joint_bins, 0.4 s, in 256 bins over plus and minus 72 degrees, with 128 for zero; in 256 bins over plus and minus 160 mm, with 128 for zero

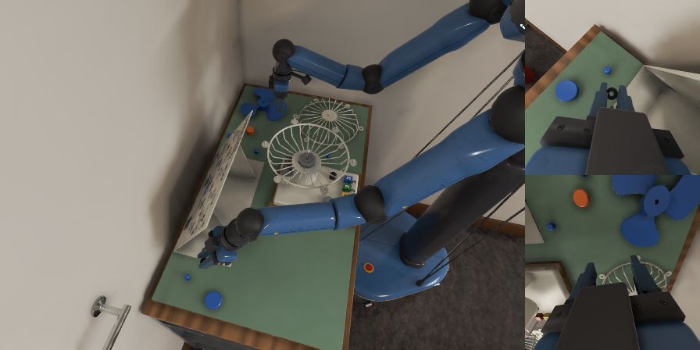R joints -8 35 77 0 -112 0, 620 -138 952, 0 0 -100, 13 -99 0, 63. L joints 23 31 64 -5 -55 7, 699 499 896, 56 31 -76, 49 -87 0, 21. Torso joints 706. Base. Camera 453 770 1806, 14 -55 -82, -97 -26 0

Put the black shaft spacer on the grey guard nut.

128 128 128 128 128 128 169 120 111 175 126 95 129 1 128 128 128 128
